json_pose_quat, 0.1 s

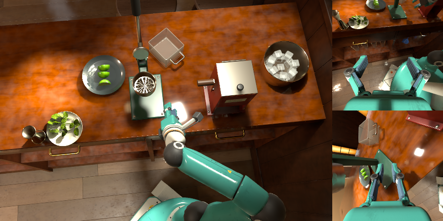R 369 -413 1108, 51 -56 -65, -78 3 -63, 21. L 322 53 1171, 36 -72 -58, -87 -49 7, 96. Camera 206 -161 2132, 16 -23 -96, -78 -63 2
{"right": {"position": [0.369, -0.413, 1.108], "rotation": [0.030, -0.560, 0.716, -0.417], "gripper": 0.021}, "left": {"position": [0.322, 0.053, 1.171], "rotation": [0.255, 0.776, -0.435, 0.378], "gripper": 0.096}}

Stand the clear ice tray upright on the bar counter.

{"done": true}
